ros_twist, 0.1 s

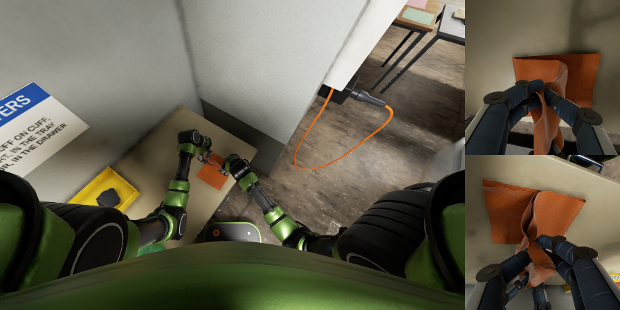R 441 54 932, 8 46 -89, -98 21 2, 0, tips 0 -9 144, 12 2 146, -12 1 147. L 503 150 933, -19 4 -98, 74 -65 -17, 0, tips 0 4 145, 12 -6 147, -12 -6 145. Base. Head 0 63. Camera 96 0 1784, 45 0 -89, 0 -100 0

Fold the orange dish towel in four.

right_twist: {linear: {x: -0.072, y: 0.041, z: 0.058}, angular: {x: -0.06, y: -0.10, z: -0.06}}
right_gripper: {position: 0.000}
right_thumb: {thumb_x: 0.000, thumb_y: 0.000, thumb_z: 0.000}
right_index: {index_x: 0.000, index_y: 0.000, index_z: 0.000}
right_middle: {middle_x: 0.000, middle_y: 0.000, middle_z: 0.000}
left_twist: {linear: {x: -0.061, y: 0.046, z: 0.053}, angular: {x: -0.13, y: -0.03, z: 0.03}}
left_gripper: {position: 0.000}
left_thumb: {thumb_x: 0.000, thumb_y: 0.000, thumb_z: 0.000}
left_index: {index_x: 0.000, index_y: 0.000, index_z: 0.000}
left_middle: {middle_x: 0.000, middle_y: 0.000, middle_z: 0.000}
cmd_vel: {linear: {x: 0.000, y: 0.000}, angular: {z: 0.00}}
head: {pan: 0.00, tilt: 0.00}
